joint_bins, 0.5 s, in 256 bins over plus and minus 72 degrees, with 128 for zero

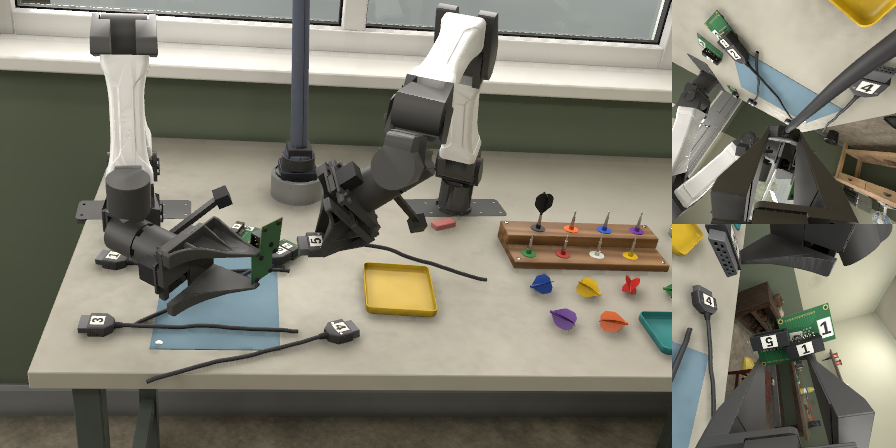R joints 3 21 140 -65 43 93, 462 -124 930, 64 76 -6, 13 -3 99, 54. L joints 31 27 79 54 43 -41, 381 -11 920, -16 -75 -64, 96 4 -29, 36. Camera 1352 -203 1500, -86 18 -49, 16 98 8

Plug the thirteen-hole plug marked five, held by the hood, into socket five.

128 128 128 128 128 128 149 124 118 146 100 120 172 88
